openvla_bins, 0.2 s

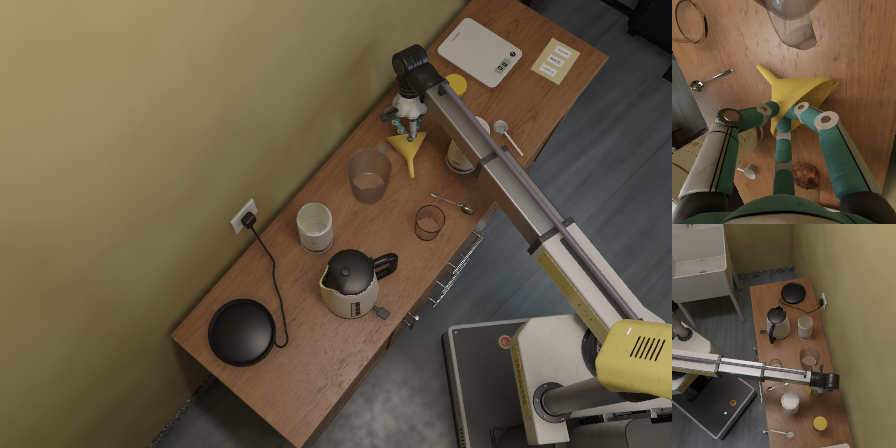R 207 -255 1805, 8 63 77, -15 -76 64, 3, tips 0 -15 147, 7 3 147, -5 3 147. Camera 1721, -2 -34 -94

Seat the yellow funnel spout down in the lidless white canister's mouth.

128 128 128 128 128 128 3 128 132 126 124 125 125 132 125 124
